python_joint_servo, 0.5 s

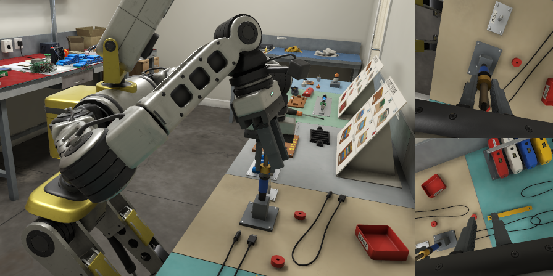R joints 106 56 -65 100 -96 111 51, 469 -304 268, 42 -8 -91, -19 -98 -1, 28. L joints 114 0 -100 72 -64 89 159, 442 -59 142, 0 0 -100, 100 0 0, 24. Torso joints 275. Base. Camera 465 -912 517, -18 92 -35, 98 21 5
right.servo_j([1.845, 0.973, -1.135, 1.737, -1.669, 1.939, 0.897])
right.gripper.move(0.028)
left.servo_j([1.995, 0.004, -1.748, 1.252, -1.112, 1.547, 2.771])
left.gripper.move(0.024)
torso.move(0.275)
base.move(0.000, 0.000, 0.000)

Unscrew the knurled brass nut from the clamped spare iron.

left.servo_j([2.005, 0.002, -1.757, 1.249, -1.101, 1.542, 2.875])
left.gripper.move(0.000)
